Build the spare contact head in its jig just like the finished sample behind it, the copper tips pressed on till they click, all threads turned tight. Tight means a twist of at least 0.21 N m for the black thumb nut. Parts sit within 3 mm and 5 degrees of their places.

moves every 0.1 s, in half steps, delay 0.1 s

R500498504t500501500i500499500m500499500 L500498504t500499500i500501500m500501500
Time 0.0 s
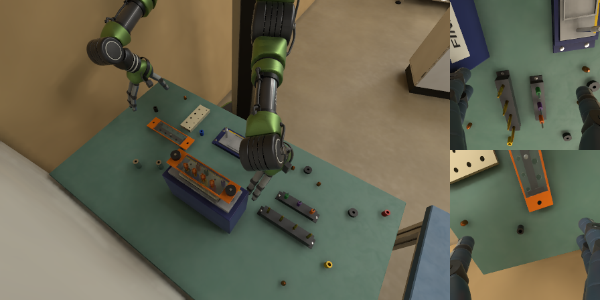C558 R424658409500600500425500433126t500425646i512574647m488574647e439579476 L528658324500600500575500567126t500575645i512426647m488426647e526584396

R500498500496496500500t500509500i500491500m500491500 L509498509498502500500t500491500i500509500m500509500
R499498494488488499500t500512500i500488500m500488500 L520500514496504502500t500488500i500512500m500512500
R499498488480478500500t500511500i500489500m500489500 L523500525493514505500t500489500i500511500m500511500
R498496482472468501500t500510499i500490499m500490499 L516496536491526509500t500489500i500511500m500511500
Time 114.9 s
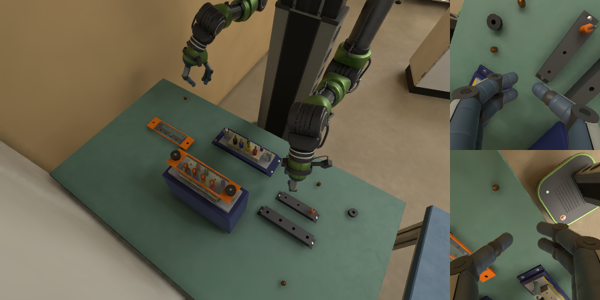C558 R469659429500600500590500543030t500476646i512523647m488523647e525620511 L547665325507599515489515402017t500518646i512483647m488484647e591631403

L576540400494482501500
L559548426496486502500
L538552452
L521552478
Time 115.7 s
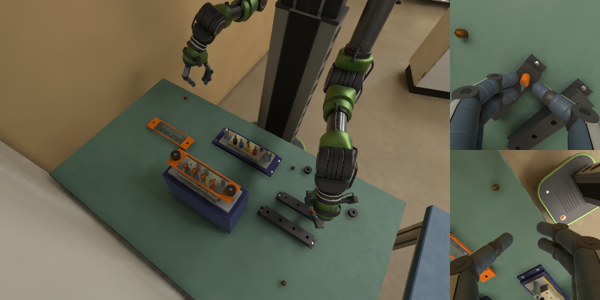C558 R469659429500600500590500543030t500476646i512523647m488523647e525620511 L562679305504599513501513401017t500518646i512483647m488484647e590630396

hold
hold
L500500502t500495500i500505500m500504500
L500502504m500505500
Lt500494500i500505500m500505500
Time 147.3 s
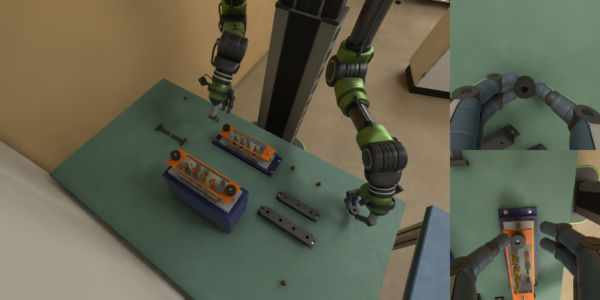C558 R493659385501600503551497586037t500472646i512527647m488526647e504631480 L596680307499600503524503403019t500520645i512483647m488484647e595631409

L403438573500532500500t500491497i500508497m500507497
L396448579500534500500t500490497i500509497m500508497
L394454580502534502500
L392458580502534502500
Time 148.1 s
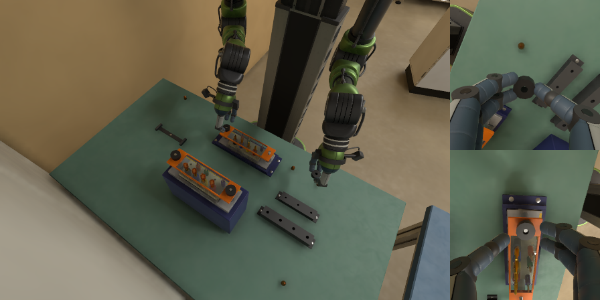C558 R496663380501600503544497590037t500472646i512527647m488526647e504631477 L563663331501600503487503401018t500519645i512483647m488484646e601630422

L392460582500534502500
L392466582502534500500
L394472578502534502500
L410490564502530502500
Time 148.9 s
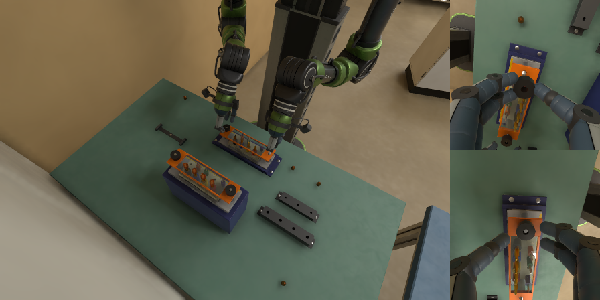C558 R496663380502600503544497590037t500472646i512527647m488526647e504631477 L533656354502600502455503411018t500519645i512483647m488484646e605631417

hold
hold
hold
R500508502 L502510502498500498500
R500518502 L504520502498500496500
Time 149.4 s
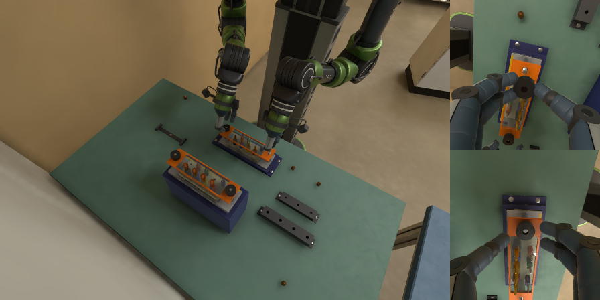C558 R496664380502600503544497590037t500472646i512527647m488526647e504631477 L532656354501600503454503411018t500519645i512483647m488484646e605631416

R502524502 L504530504498500496500
R502524502 L502532502
L502536502
L502536502
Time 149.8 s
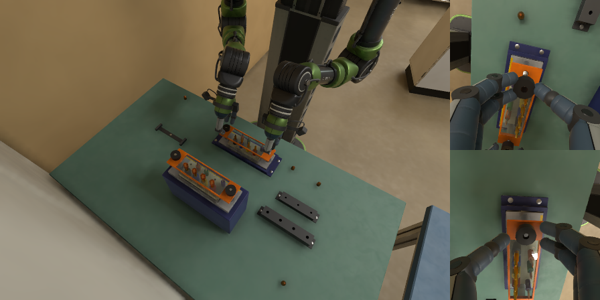C558 R496667380502600503544497590037t500472646i512527647m488526647e504631478 L533661354503600502454503411018t500519645i512483647m488484646e606630417

L502532502
L502522502
L502512502
hold
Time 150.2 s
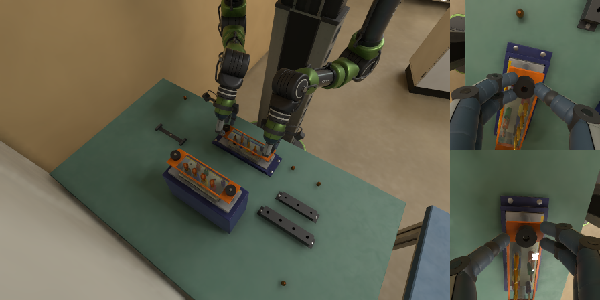C558 R496668380502600503544497590037t500472646i512527647m488526647e504631478 L533666354503600502454503411018t500519645i512483647m488484646e607630418

hold
hold
L500506502
L500512502
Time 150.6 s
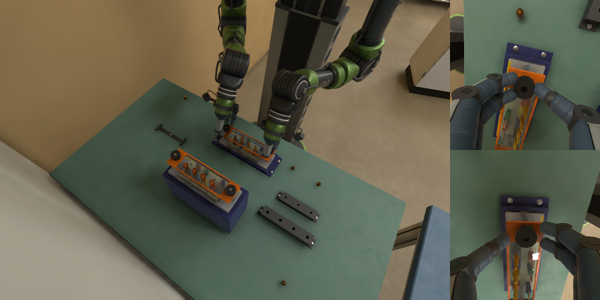C558 R496668380502600503544497590037t500472646i512527647m488526647e504631478 L533667354503600502454503411018t500519645i512483647m488484646e607630418

L500512502
hold
L502502502
hold
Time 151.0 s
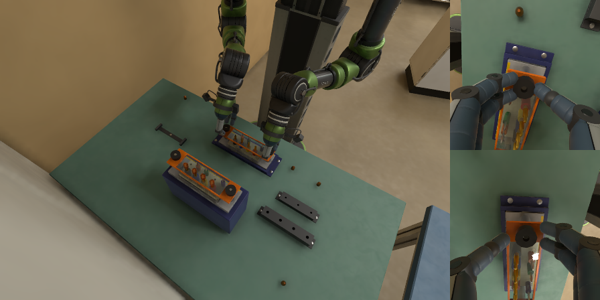C558 R496668380502600503544497590037t500472646i512527647m488526647e504631478 L533669354503600502454503411018t500519645i512483647m488484646e607630418

R500500502
hold
Rt500505500i500494500m500494500 Lt500495499i500505499m500504499
Lt500501500i500501500m500501500
Rt500505500i500494500m500494500 Lt500501500i500498500m500498500
Rt500505500i500494500m500494500 Lt500502500i500497500m500497500
Rt500505500i500494500m500494500 Lt500503500i500496500m500496500
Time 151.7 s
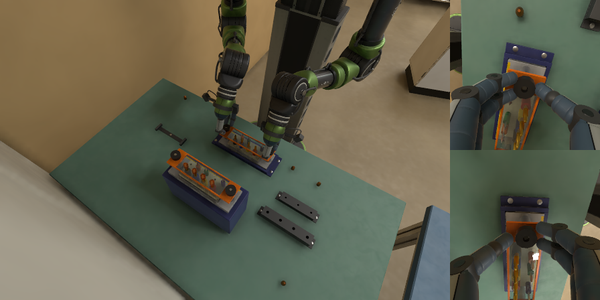C558 R496668380502600503544497590027t500477646i512521647m488521647e504631478 L533669354503600502454503411021t500521645i512482647m488483647e608630418

Rt500505500i500494500m500494500 Lt500508500i500491500m500490500
Rt500503500i500498499m500499499 Lt500510500i500490500m500488500
Rt500509497i500492497m500492497
Rt500518492i500485494m500485494 Lt500504500
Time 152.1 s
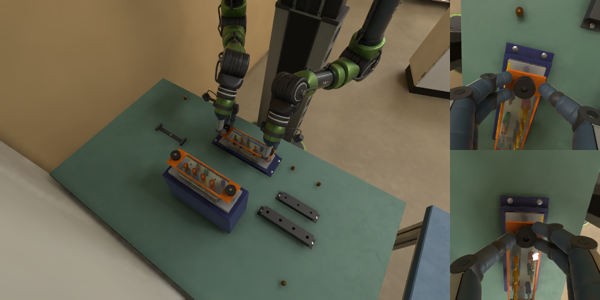C558 R496668380502600503544497590020t500480646i512518648m488518648e504631478 L533669354503600502454503411036t500528645i512474647m488475647e608630418

Rt500524488i500480492m500480492
R502500502 L512498499498500502500
R502504502i500481492m500480492 L531498495495500506500
R502504502 L548500504495500506500
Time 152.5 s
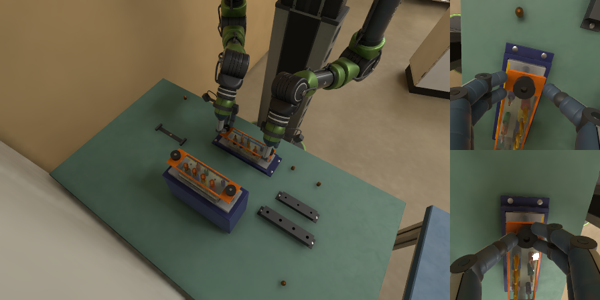C558 R496668380502600503544497590016t500483645i512516647m488516647e504631478 L533669354503600502454503411045t500531645i512470647m488470647e608630419

R502504502 L556500525
L538500535
L508500531
L480500520
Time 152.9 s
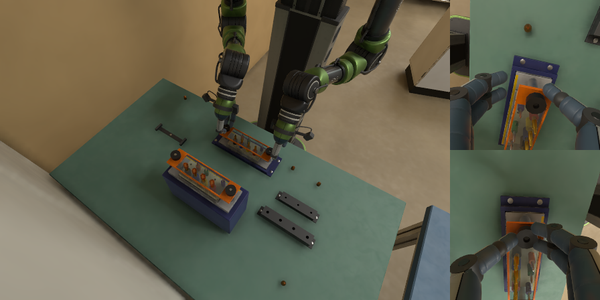C558 R496668380502600503544497590016t500483644i512516646m488516647e504631478 L541669356500600500454500411045t500531645i512470647m488470647e615628425

L464498512
L458498513
L457500523
L462500534t500494500
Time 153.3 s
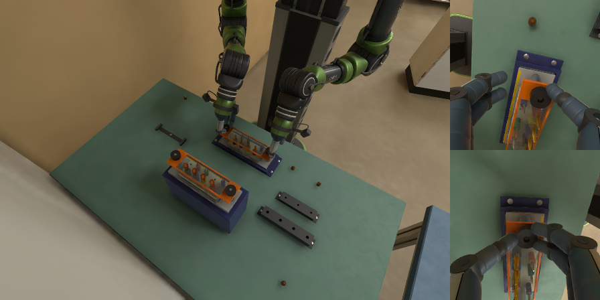C558 R495668380501600503544497590016t500483644i512516646m488516647e504631478 L537669358501600499455500411050t500537646i512470647m488470647e615628423

L467500541t500491499
L473500521t500489499
L478500483t500490499
L502498450
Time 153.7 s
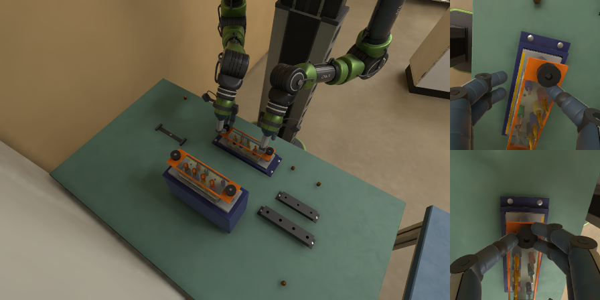C558 R495668380502600503544497590016t500483644i512516646m488516647e504631478 L531669363501600500454500411046t500533646i512470647m488470647e613629419

L543498439t500501500
L569498460t500503500
L574500501
L549500526t500502500
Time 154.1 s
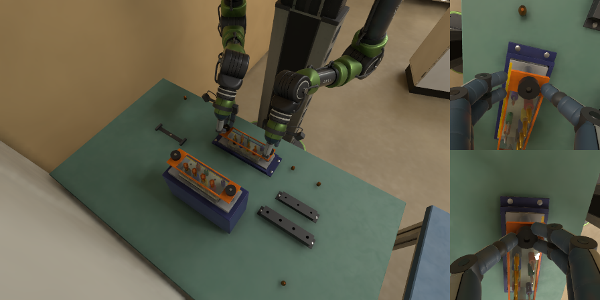C558 R495669380502600503544497590016t500483644i512516646m488516647e504631478 L535669355501600500454501411043t500529645i512470647m488470647e611629421

L513500526
L482500516
L465500510
L458500513
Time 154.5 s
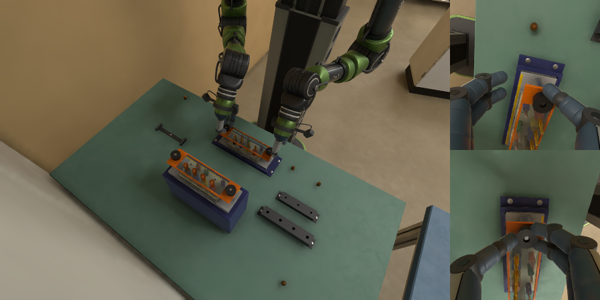C558 R495668380501600503544497590016t500483644i512516646m488516646e504631478 L539669358501600500454500411045t500532645i512470647m488470647e615628424

L459500523
L464500534t500494500
L469500541t500491499
L473500521t500489499
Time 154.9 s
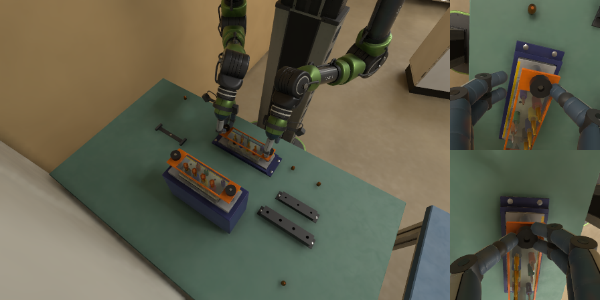C558 R495669380502600503544496590016t500483644i512516646m488516647e504631478 L533669360500600499455500411052t500539646i512470647m488470647e614629421

L478500483t500490499
L502500452t500493499
L541498438t500501500
L569498460t500504500
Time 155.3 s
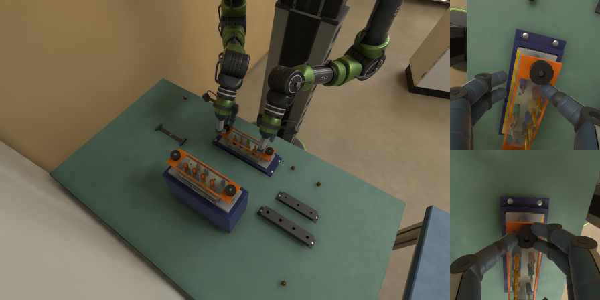C558 R495668380502600503544497590016t500483644i512516646m488516647e504631478 L530669360501600500454500411041t500528645i512470647m488470647e611630419

L574498501
L549500526
L513500528
L482500518
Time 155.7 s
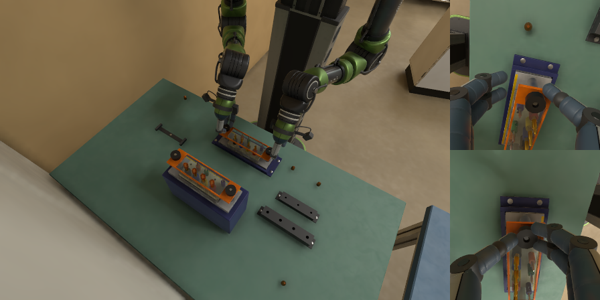C558 R495668380502600503544497590016t500483644i512516646m488516647e504631478 L540669357500600500454500411045t500531645i512470647m488470647e615628425

L465500510
L458500513
L459500523t500497500
L464500534t500494500
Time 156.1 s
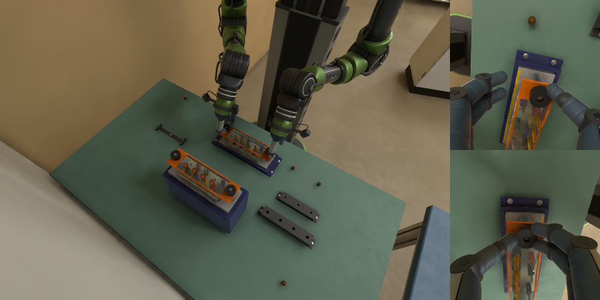C558 R495669380501600503544497590016t500483644i512516646m488516647e504631478 L537669358501600499455500411050t500537646i512470647m488470647e614628422

Rt500521491m500480491 L469500541t500491500
L473500521t500489499
L478500483t500490499
L502500450
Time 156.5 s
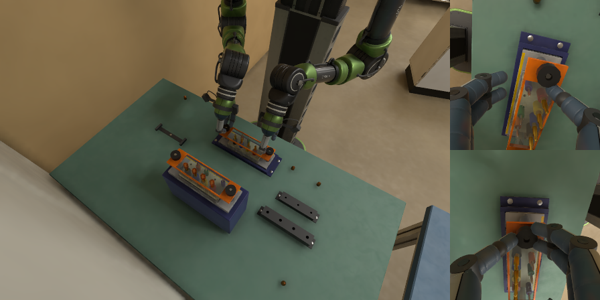C558 R495668380502600503544497590016t500483644i512516646m488516646e504631478 L531669363501600500454500411046t500533646i512470647m488470647e614629419

L541500438t500501500
L569498460t500503500
L574498501
L549498526t500502500
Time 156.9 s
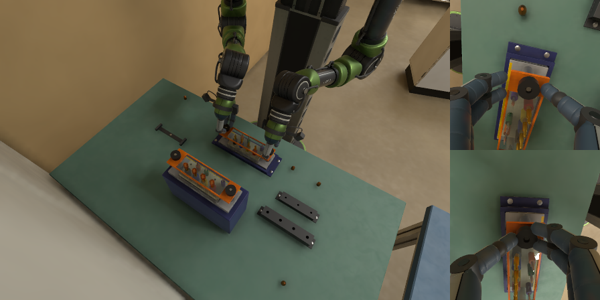C558 R495669380502600503544497590016t500483644i512516646m488516646e504631478 L535669355501600500454501411043t500529645i512470647m488470647e611629421

L513500528
L482500518
L465500510
L458500513
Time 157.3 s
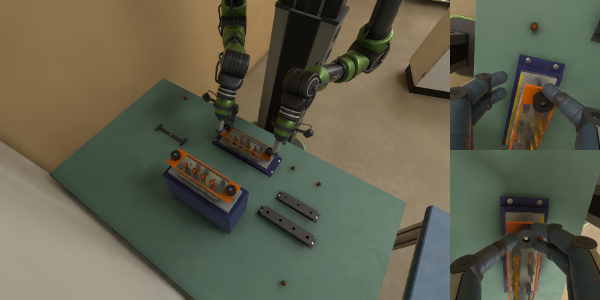C558 R496669380501600503544497590016t500483644i512516646m488516646e504631478 L539669358501600500454500411046t500532645i512470647m488470647e615628424

L459500523
L462500534t500494500
L469500541t500491499
L473500521t500489499
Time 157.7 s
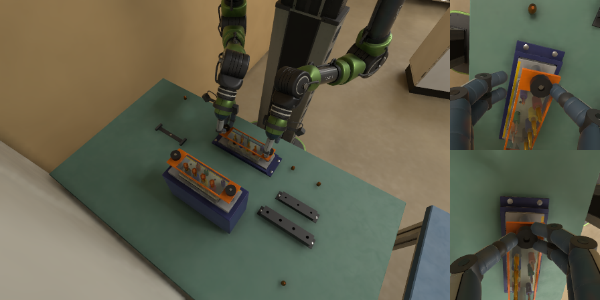C558 R495669380501600503544497590016t500483644i512516646m488516646e504631478 L533669360500600499455500411052t500539646i512470647m488470647e614629421

L478500483t500490499
L502500450t500494499
L542500436t500501500
L569500460t500503500
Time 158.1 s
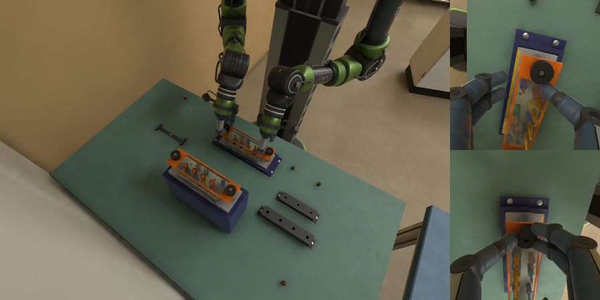C558 R495669380501600503544497590016t500483644i512516646m488516646e504631478 L530669360501600500454500411041t500528645i512470647m488470647e611630418

L574500501
L549498526t500502500
L513498528
L482500518
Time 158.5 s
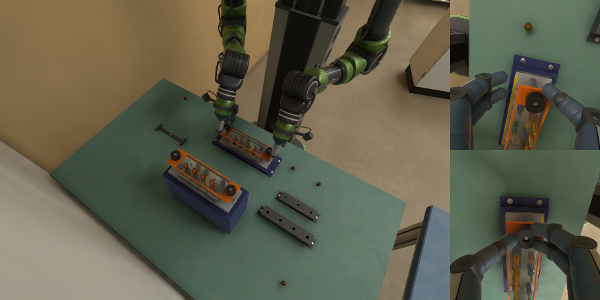C558 R496668380501600503544497590016t500483644i512516646m488516646e504631478 L540669357500600500454500411044t500531645i512470647m488470647e615628425

L465500510
L458500513
L459500523t500497500
L462500534t500494500
